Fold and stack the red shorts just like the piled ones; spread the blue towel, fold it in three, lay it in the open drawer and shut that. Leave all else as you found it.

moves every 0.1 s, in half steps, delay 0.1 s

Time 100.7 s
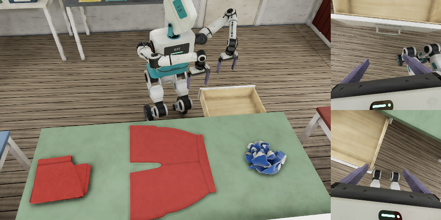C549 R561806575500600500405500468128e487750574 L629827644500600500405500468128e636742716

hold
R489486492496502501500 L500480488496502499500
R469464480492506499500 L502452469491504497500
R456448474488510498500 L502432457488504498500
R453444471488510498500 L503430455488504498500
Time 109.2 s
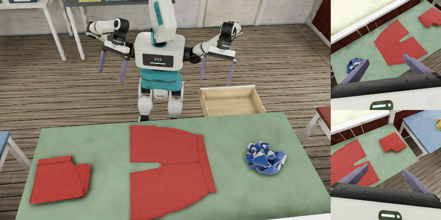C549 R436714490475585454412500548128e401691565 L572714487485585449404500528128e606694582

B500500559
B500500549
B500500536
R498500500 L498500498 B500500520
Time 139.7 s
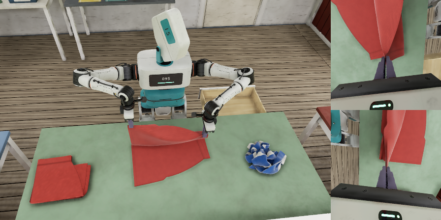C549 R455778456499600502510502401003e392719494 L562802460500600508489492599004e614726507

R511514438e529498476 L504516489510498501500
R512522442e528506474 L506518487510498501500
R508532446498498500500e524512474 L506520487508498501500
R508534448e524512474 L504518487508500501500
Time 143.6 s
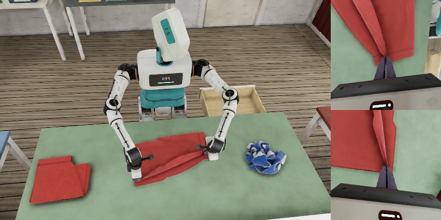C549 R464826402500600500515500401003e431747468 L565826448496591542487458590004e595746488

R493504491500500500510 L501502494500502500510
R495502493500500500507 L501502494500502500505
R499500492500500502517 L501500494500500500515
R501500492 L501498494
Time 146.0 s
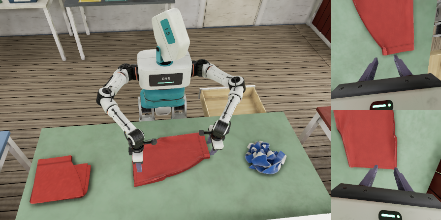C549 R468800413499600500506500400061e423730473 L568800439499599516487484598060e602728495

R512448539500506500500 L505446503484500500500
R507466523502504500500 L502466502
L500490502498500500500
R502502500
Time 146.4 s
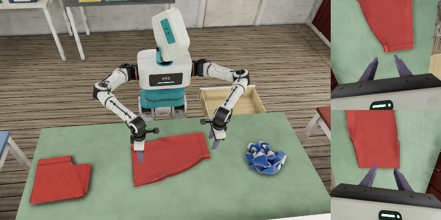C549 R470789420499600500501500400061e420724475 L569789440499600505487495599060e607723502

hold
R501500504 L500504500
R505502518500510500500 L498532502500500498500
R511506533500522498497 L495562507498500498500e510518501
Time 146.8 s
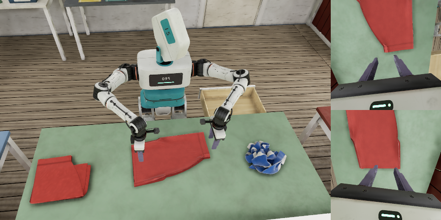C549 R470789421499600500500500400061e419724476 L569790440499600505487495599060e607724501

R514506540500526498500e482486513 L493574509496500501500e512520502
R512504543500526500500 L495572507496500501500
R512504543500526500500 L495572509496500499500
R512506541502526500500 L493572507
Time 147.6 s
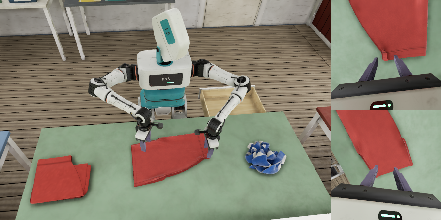C549 R476792439500600500462500408058e413719480 L566822444500600501487500599060e610734500

R509504521502514498500 L500522500
R509504521502514500500 L500522500
R511502519500514500500e505488503 L500520500
R511504519500516500500 L500520498
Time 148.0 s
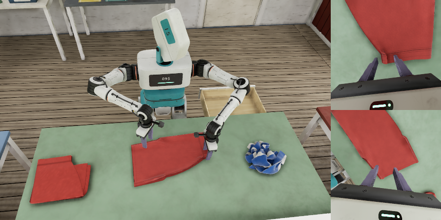C549 R478793443500600500451500413055e413718481 L566827444500600500487500599060e610736499

R509504521500518500500 L502512488
R509502521500518500500 L503504477
R509500521502518500500 L502500473
R509502523502520500500 L504500471
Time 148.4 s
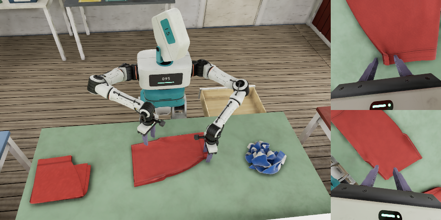C549 R480793448500600500440500420055e413716481 L567829440500600500487500599060e608738497

R509504521500520500500 L504500471
R509502521500520500500 L504500473
R509502521500520500500 L504500473
R509502521500520500500 L504500471
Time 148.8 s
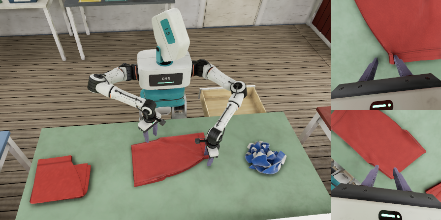C549 R482794452500600500430500429055e414715482 L567829435500600501487499599060e606740495

R509502521500520500500e507486505 L504500471
R509502521502518500500e507486505 L502498473
R511504519502516500500 L499484480500502500500
R513506518500516500500 L494470487500504500500e487482496
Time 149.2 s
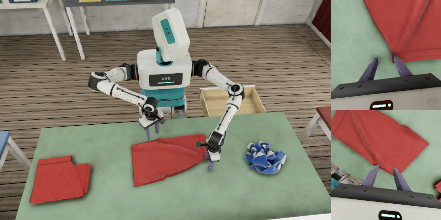C549 R484794457500600500419500442055e415712483 L568829428500600501487499599060e601741492

R513508516500516500500 L492462489498506500500
R513508516500514500500 L493462491498506498500
R515508516500514500500 L492464489500506500500
R513506516500514500500 L492468489500506500500
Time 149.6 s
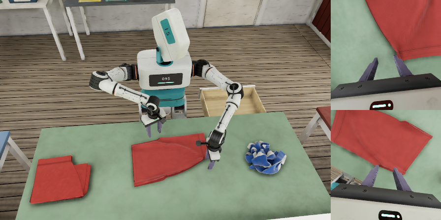C549 R487796461500600500412500452055e418711482 L566821426500600500491500600060e599737491

R507504509 L495480495500504500500
L498492498
hold
hold
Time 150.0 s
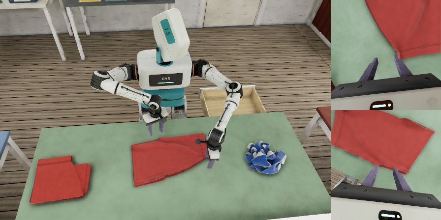C549 R489797463500600500410500456055e419711482 L566817425500600500494500600060e598736491

hold
hold
R507504503500506500500 L484492498500514500500
R511508506500510500500 L465482495498530498497
R513510508500510500500 L458476492496534499500
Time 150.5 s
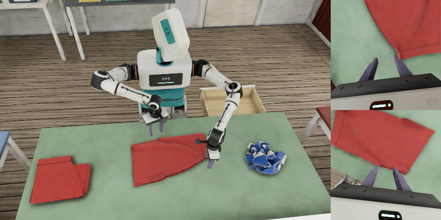C549 R489797463500600500409500458055e419711482 L564816425500600500498500600060e597736491

R513508508500508500500 L458476490498534498500
R513508508500508500500 L460478492498534498500e472486490
R513510508500510500500 L458478492498534500500
R513510508500510500500 L458476492496534501500
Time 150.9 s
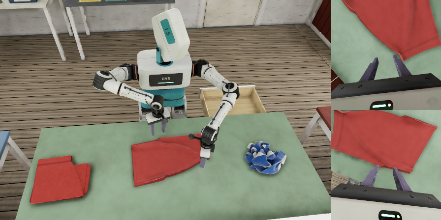C549 R493799465500600500406500465055e423710481 L554811423501600498528502596057e591733488

R513508508500510500500 L460478492496534499500
R513508508502510500500 L460478492498534498500
R511510506502508500500 L458480492498534498497
R511510504500506498500 L454490493498536498500
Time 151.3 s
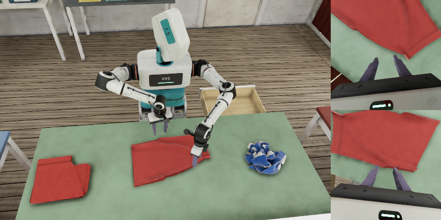C549 R495801467500600500404500472055e425710481 L546806421501600496549503587057e586733487

R509506505500506498500e510492502 L450500493498536498500
R507506505500506500500e512492502 L447504494498534498500
R509506503500506500500 L447504494495534497500
R507508503500506500500 L447504494495536497500e458498490
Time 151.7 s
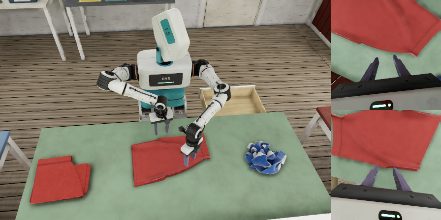C549 R497803468500600500403500477055e428710480 L534805419501600493573504568054e577734484

R507508503500506500500 L446504492497536496500
R507508505500506500500 L447504494497536496500
R509508505500506500500 L447504494497536496500
R509508505500504500500 L448504493497534496500
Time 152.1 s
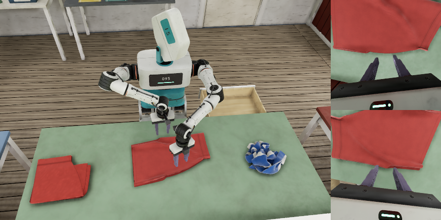C549 R499805468500600500402500481055e430710480 L522806418502600491589502545054e566735482

R507506503500506500500 L447504494498534498500
R507506503500506500500 L447504494496536499500
R509506503500504500500 L450504493495534497500
R504504501500502500500 L469502496498520498500
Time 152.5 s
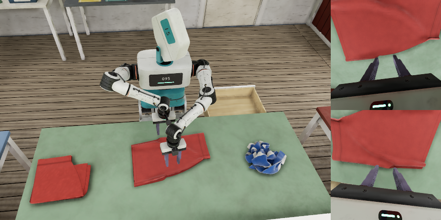C549 R501806469500600500401500485055e432710479 L510807416502599488598501520054e557737481

hold
hold
R502500500
R500504500 L500502500500500500503
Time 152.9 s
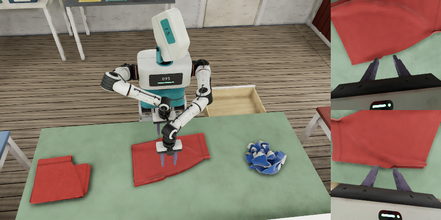C549 R501807469500600500401500486055e433710479 L508807416501599488599500514054e556738481

R500518500 L500518500
R500534498500500500503 L500534500502500500500e494512499
R500542498 L500542500
R500544498 L500542500502500502500
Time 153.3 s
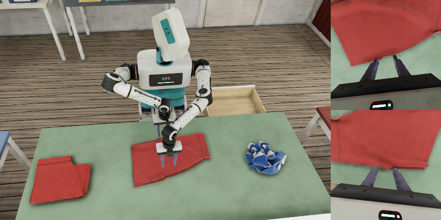C549 R501812469500600501401500486055e434713478 L508812416502599489599500514057e555740481

R500542500 L500542502
R500542498498500498500 L500542502502498500500
R500542498e513514492 L500542502502500500500
R500540498e515512494 L500540500502500500500
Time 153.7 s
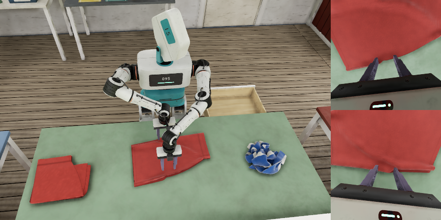C549 R501821469500600500401500486058e436717475 L508821416501600490599500515057e554746481

R500532498e511514494 L502530500
R500522500 L500520500
R500516500 L500516500
R500514500 L500516500
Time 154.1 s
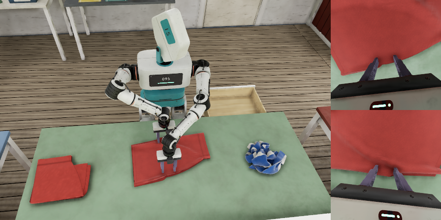C549 R501827469501600500401500486058e438719474 L508827416501600491599500515057e553749481

R500512500 L500512500
R500510500 L500508500
R500508500 L500506500
R500508500 L500506500
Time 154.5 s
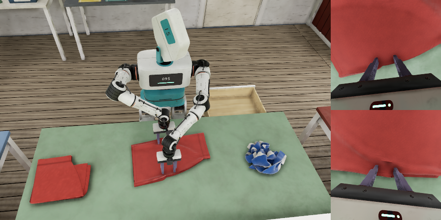C549 R501830469501600500401501486058e438721474 L508830416501600491599500515057e553750481

hold
L500504500
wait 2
R500506500500500502496 L500504500502500500497
hold
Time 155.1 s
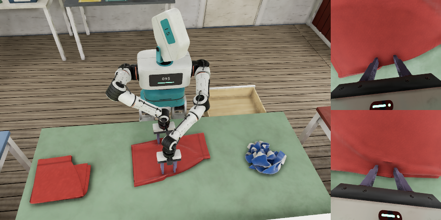C549 R501830469501600500401501486058e439721473 L508830416501600491599500515057e553751481

hold
hold
R498506500500500500495 L498504500500500502495
hold
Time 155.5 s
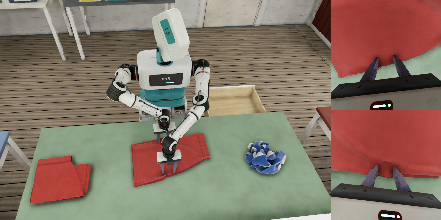C549 R501830469501600500401501486050e439721473 L508830416501600491599500515049e553751481

hold
R496506501500500502496 L500504500500500500496
hold
hold
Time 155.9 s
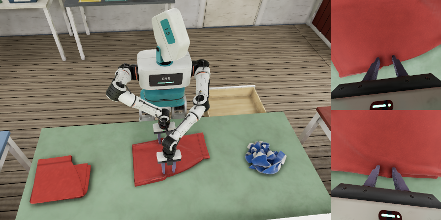C549 R501830469501600499401501486046e439721473 L508830416501600491599501515046e553751481

R498506500500500500495 L500504500500500500495
hold
hold
R498506500500500502495 L500504500500500500495
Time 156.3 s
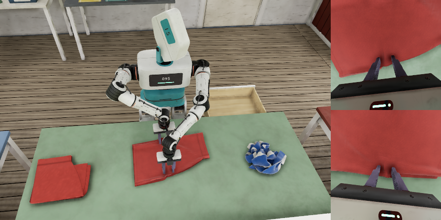C549 R501830469501600499401501486042e439721474 L508830416501600491599500515041e553751481

hold
hold
R498506500502500500495 L500504500500500500496
hold
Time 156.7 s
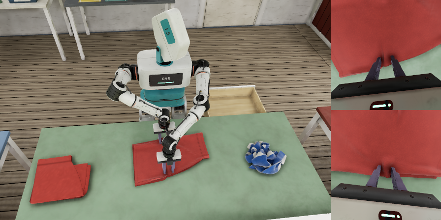C549 R501830469500600499401500486038e439721473 L508830416501600491599500515037e553751481

hold
R498506500500500502495 L500504500502500500495
hold
R498506500500500500500
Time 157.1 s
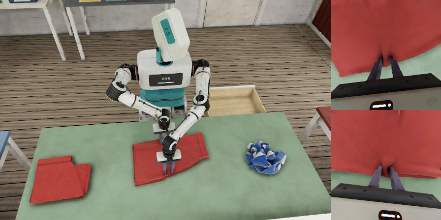C549 R501830469500600500401500486030e439721473 L508830416501600491599500515029e552751481

hold
R498506500500500500495 L498504500500502500495
hold
hold
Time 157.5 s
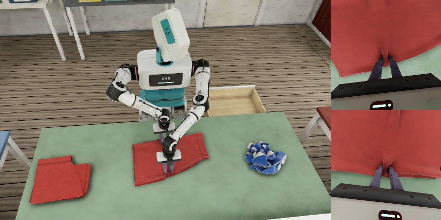C549 R501830469501600499401501486026e439721473 L508830416501600491599500514024e552751481

hold
R498506500500500500494 L500504500500500500496
hold
hold
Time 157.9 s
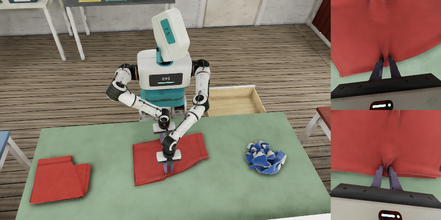C549 R501830469501600499401501486022e439721474 L508830416501600491599500514021e553751481

R498506500502500502500
R498508500502500502494 L500504500500500500495
hold
hold
hold
